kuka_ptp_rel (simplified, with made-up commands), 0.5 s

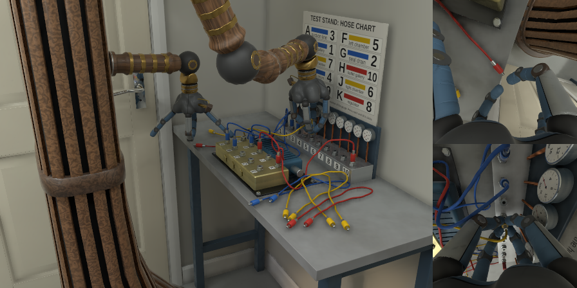R joints -3 21 -33 74 6 -85 80, 660 17 941, 14 -2 -99, 69 -71 11, 8, tips 0 -14 178, 13 0 179, 0 13 179, -14 1 178. L joints 1 -29 3 112 2 -84 58, 310 269 874, 0 0 -100, -47 -88 0, 17, tips 0 19 163, 146 0 158, 0 -18 162, -146 0 157. Torso joints 677. Camera -202 -1204 1485, 35 86 -38, 92 -39 -3

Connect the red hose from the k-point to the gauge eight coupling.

R: PTP_REL {A1 -0.41, A2 0.12, A3 -0.06, A4 -1.36, A5 -0.29, A6 1.11, A7 0.36}
R: GRIP(0.0)
L: PTP_REL {A1 0.78, A2 1.89, A3 -1.08, A4 -5.37, A5 -0.51, A6 3.34, A7 2.56}
L: GRIP(17.0)
